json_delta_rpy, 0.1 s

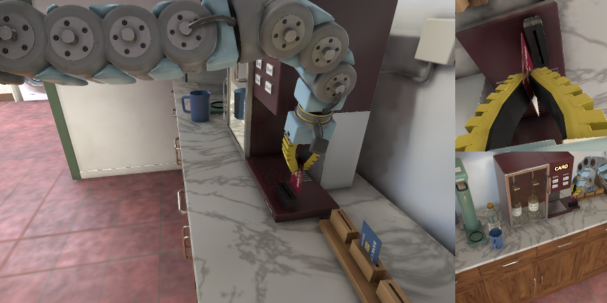R 750 -101 123, 12 23 -96, -90 44 0, 0. Base. Camera 306 -429 433, 54 71 -46, 80 -60 0

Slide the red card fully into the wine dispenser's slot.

{"arm": {"position": {"x": -0.8, "y": 1.3, "z": 1.4}, "rotation": {"roll": 0.0, "pitch": -0.3, "yaw": -0.1}}}
